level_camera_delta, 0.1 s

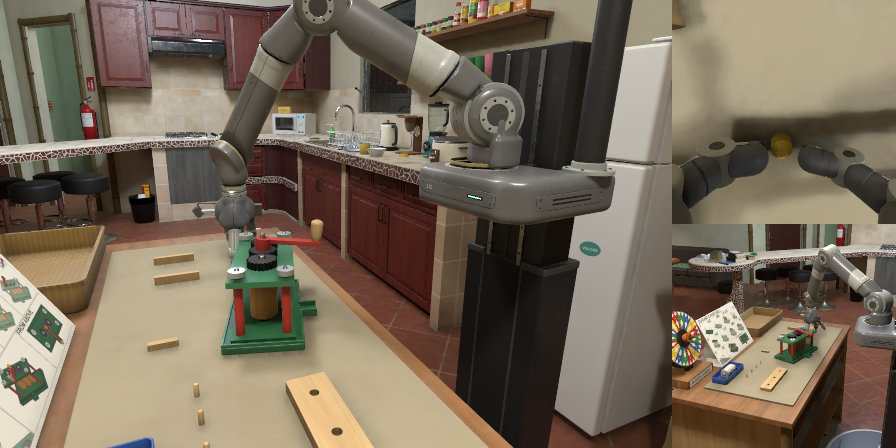R -251 384 1042, -1 100 7, -12 -7 99, 22, tips 0 -24 158, 30 122 159, 0 21 160, -30 125 157. Base. Camera 412, 0 26 96, 100 0 0

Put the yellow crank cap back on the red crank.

R500502500500500500493t500503500i500503497m500495500r500500500 B500500500
